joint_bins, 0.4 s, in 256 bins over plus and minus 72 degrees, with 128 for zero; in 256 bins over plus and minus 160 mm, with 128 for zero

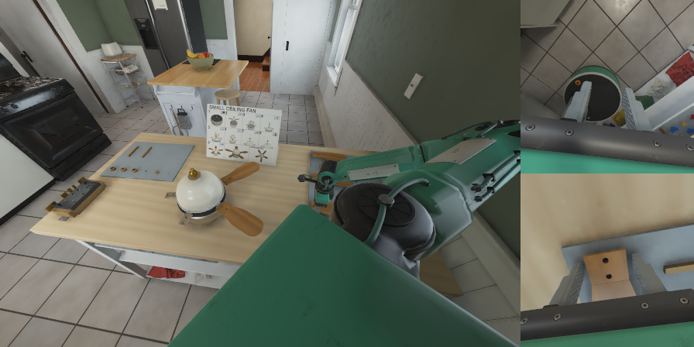R joints 81 112 -122 123 -112 55 -12, 226 -556 25, 0 0 -100, 49 -87 0, 65. L joints 95 120 -81 131 97 -102 -99, 245 555 299, 0 1 -100, 94 -35 0, 42. Torso joints 743. Base. Head -47 45. Camera 106 -60 676, 48 -52 -71, -73 -68 0

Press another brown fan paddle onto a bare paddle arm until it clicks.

128 128 128 128 128 128 128 95 128 128 128 128 128 128 128 97 128 128 128 128 128 128
